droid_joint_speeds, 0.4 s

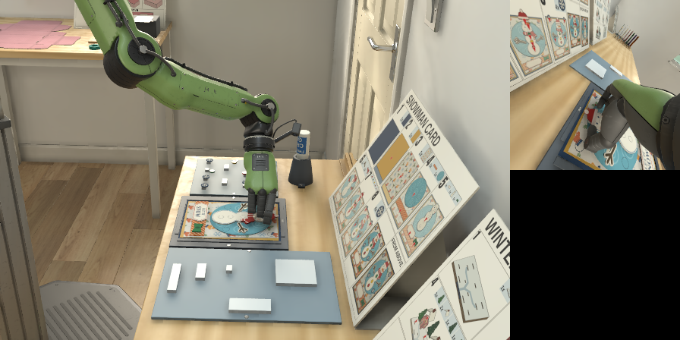R joints 3 33 59 -85 120, 293 -546 7, -1 -3 -100, -62 -78 3, 24, tips 17 20 108, 16 74 108, 6 44 74, -10 40 66. Torso joints 854. Base. Camera -407 -1331 645, 58 68 -45, 77 -64 2

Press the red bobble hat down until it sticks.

[0.06, 0.00, -0.07, -0.01, -0.02, 0.73, 0.000, -0.001, -0.004, 0.000, 0.000, 0.000, 0.000, 0.000, 0.000, 0.000, 0.000, 0.000, 0.000, 0.000, 0.000, 0.000]
